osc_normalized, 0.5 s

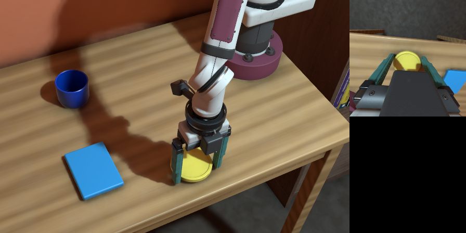R 261 -276 764, 0 0 -100, 0 -100 0, 78. Camera 717 -606 1550, -57 34 -75, 45 89 6

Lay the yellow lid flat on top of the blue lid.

[-0.189, -0.488, 0.172, 0.000, 0.000, 0.000, -0.80]
